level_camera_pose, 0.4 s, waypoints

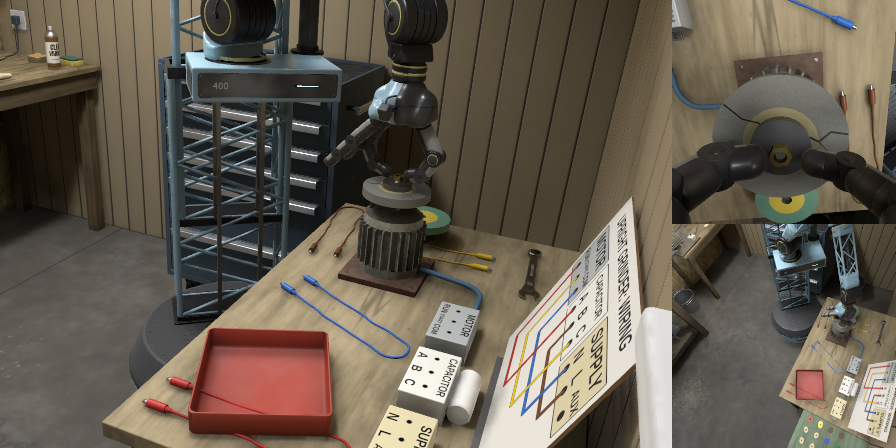R 137 382 1094, 0 100 0, -86 0 51, 25, tips 0 -26 158, 30 125 157, 0 23 160, -30 124 158. Base. Camera 575, 3 40 91, 100 -7 0
R534596524500600500414500551025t500500500i500500500m500500500r500500500 B500500500

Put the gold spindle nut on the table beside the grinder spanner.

R534596524500600500432500574014t500505500i500499501m500494500
